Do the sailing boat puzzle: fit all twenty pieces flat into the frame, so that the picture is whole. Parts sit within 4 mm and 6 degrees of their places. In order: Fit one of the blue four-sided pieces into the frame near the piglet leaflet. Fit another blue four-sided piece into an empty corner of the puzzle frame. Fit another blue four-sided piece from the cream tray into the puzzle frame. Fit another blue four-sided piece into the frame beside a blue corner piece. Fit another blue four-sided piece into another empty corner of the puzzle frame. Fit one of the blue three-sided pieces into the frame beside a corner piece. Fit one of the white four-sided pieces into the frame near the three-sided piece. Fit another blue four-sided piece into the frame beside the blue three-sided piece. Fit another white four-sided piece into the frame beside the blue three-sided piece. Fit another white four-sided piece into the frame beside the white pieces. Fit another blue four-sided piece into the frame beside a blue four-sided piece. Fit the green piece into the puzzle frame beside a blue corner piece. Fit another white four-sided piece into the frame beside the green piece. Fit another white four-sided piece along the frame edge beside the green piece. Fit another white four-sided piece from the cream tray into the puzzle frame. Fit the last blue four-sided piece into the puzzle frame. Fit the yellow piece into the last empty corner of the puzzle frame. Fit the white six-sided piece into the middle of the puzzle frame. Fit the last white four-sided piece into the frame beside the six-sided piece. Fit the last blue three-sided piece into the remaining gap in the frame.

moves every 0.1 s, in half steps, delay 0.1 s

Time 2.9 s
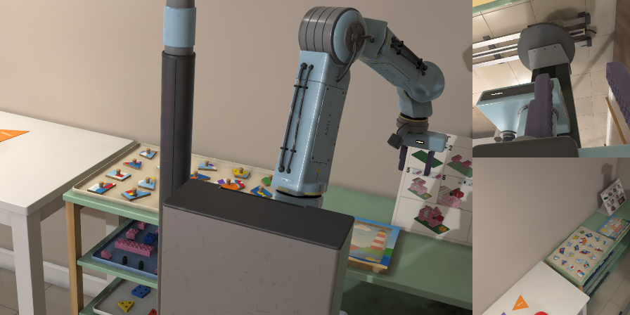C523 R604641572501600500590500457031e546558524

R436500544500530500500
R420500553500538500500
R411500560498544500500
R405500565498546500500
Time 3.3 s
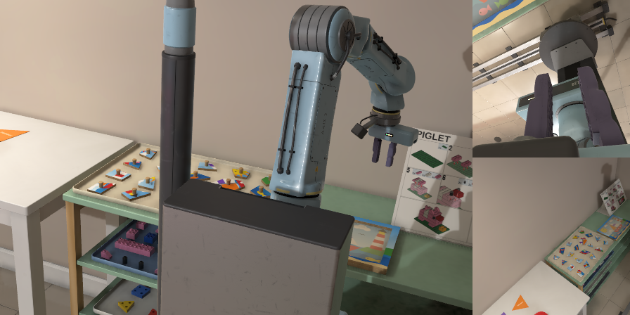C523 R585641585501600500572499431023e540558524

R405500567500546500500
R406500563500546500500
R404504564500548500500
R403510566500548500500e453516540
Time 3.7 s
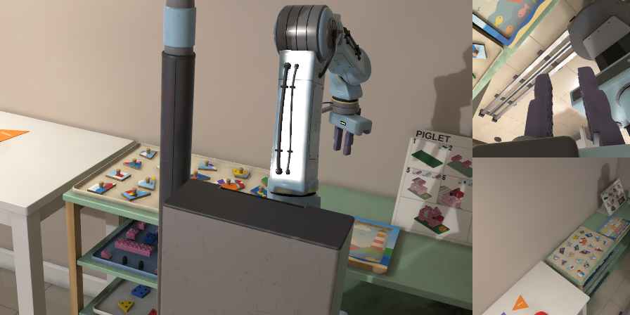C523 R566641598501600499548499412023e533560530

R405522565502548500500e448522547
R408540563502546500500
R405562565500546502500
R405578565500546502500
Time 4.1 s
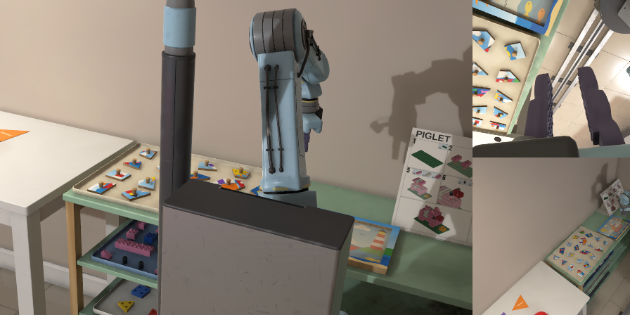C523 R543652614500600499509499400023e521566542

R403592566500546500500
R405600565500546500500
R405606565500546500500
R407606565502546500500
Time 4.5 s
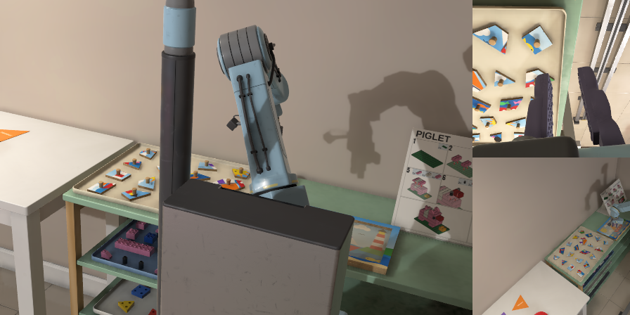C523 R524671627501600499478499402023e505581558

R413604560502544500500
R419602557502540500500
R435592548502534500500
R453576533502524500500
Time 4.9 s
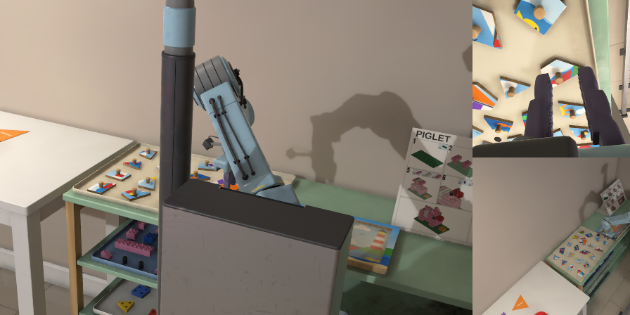C523 R506693639501600500450500413023e491602570

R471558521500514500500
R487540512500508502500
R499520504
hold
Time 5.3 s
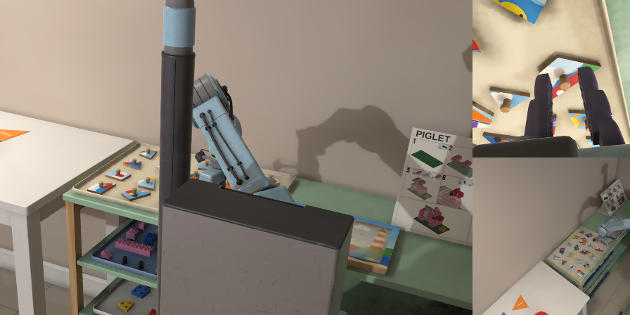C523 R502702642500600500444500417023e489609574

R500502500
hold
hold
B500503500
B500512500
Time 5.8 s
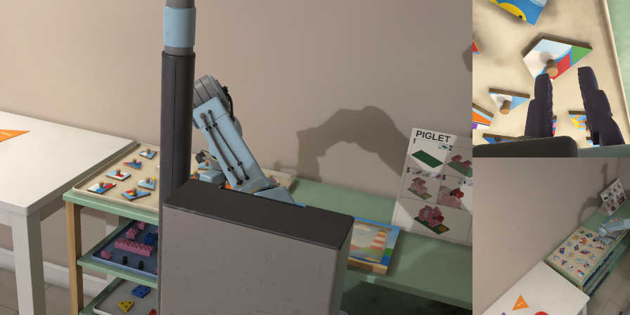C523 R502703642500600500444500417023e489610574

B500524500
B500535500
B500544500
B500552500
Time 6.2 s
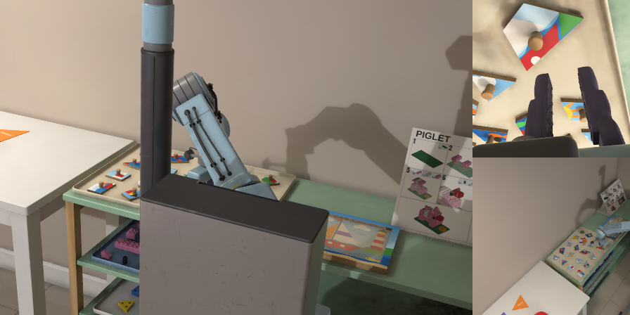C523 R489702648500600500444500417023e475609579

B500557500
B500560500
B500561501
B501561501
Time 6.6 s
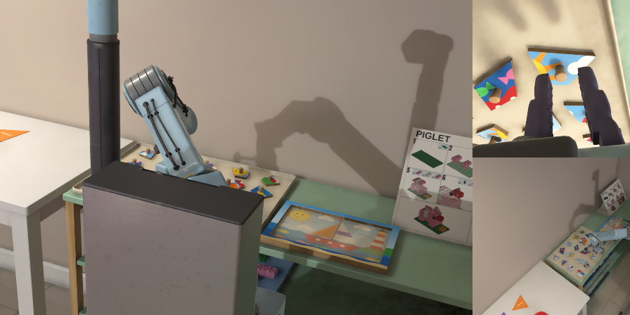C523 R464703657500600500444500417023e451610589

B501557500
B500550500
B500543500
B500533500
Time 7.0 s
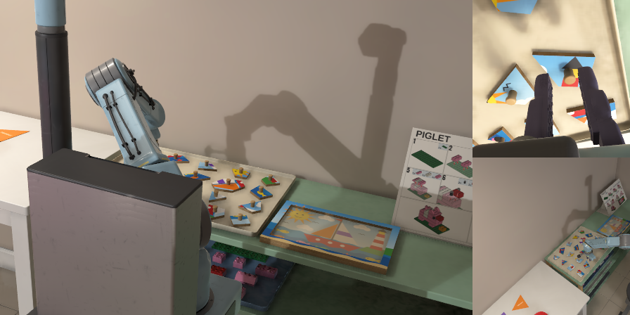C523 R442703666500600500444500417023e430610597

B500523500
B500512500
hold
hold
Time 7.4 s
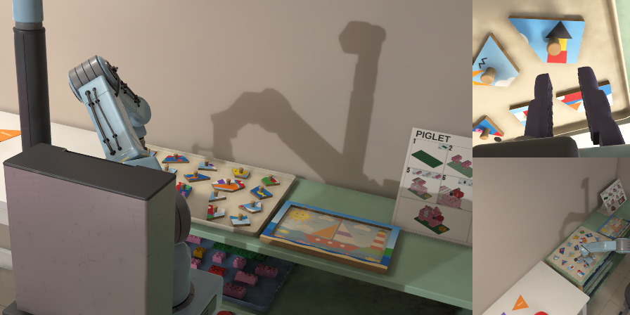C523 R436703669500600500444500417023e424610600

hold
hold
R500504500
R507524497
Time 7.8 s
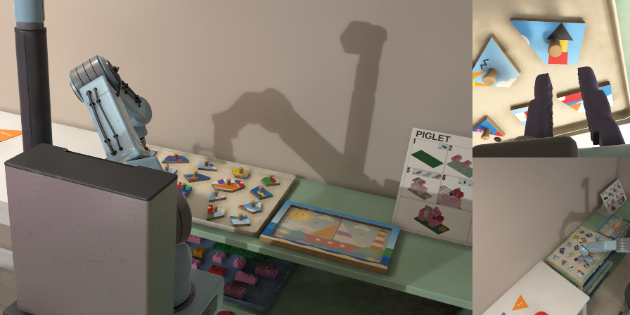C523 R437703668500600500444500417023e424610600

R513544495
R511546496
R505534497
R500522500
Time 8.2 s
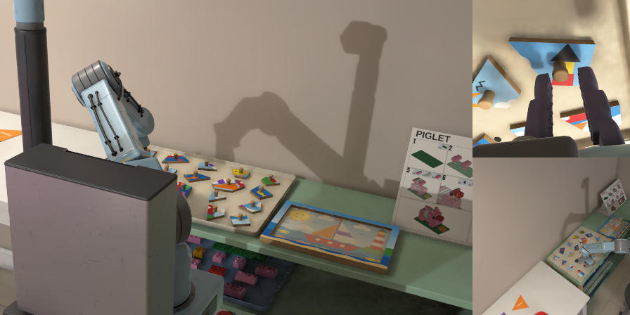C523 R439712668500600500444500417023e424614602

R500512500
hold
hold
R500500500500500500488
